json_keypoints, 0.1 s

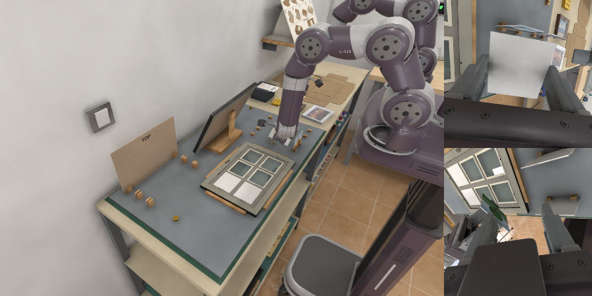R 435 -79 197, 5 53 -85, -17 -83 -53, 62. L 409 40 144, 29 -72 -64, -9 -68 73, 75. Base. Camera 121 913 758, 44 -65 -62, -83 -56 0
{"right": {"points": [428.9, -142.9, 298.7, 441.6, -45.1, 218.8, 427.5, -113.6, 175.2]}, "left": {"points": [374.2, 125.6, 220.8, 404.5, 7.2, 179.0, 413.2, 72.3, 109.8]}, "base": [0.0, 0.0, 0.000]}

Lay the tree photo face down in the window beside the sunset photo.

{"right": {"points": [423.9, -182.0, 291.6, 457.6, -93.7, 206.9, 417.8, -154.3, 168.0]}, "left": {"points": [371.9, 124.7, 234.4, 426.5, 26.3, 171.9, 410.3, 98.1, 114.4]}, "base": [0.1, -0.1, 0.000]}
